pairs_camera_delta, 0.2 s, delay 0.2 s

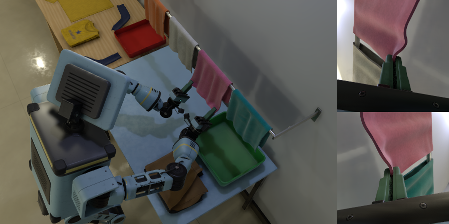R 228 -11 1654, 62 -69 -38, -60 -10 -79, 3. L 121 -151 1750, 64 -68 -37, 58 10 81, 3. Base. Camera 1730, -1 -55 -84

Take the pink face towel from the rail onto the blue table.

R: position x=-36 y=+17 z=-21 rotation rx=-5.2 ry=-7.8 rz=+5.2 grip=-3 | L: position x=-32 y=+13 z=-15 rotation rx=-5.1 ry=-7.5 rz=+4.9 grip=-3 | base forward=+0 left=+0 turn_left=+0.0
